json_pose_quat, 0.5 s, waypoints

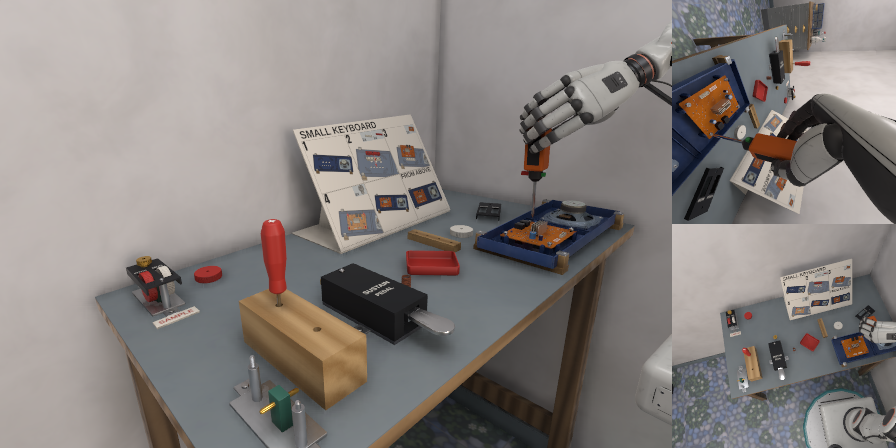R 515 -132 222, 77 7 -63, -9 100 -1, 36, tips 18 36 176, 30 92 178, 6 94 177, -17 94 173, -39 99 155. Camera 55 762 364, 77 -55 -33, -59 -80 -4
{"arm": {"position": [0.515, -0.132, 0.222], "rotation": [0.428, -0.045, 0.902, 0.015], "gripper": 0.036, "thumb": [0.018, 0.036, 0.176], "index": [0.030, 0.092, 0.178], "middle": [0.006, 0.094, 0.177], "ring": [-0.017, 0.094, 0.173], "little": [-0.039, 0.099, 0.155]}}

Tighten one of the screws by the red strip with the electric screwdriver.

{"arm": {"position": [0.514, -0.132, 0.215], "rotation": [0.440, -0.042, 0.897, 0.020], "gripper": 0.021, "thumb": [0.018, 0.068, 0.167], "index": [0.029, 0.077, 0.173], "middle": [0.006, 0.087, 0.175], "ring": [-0.017, 0.085, 0.170]}}
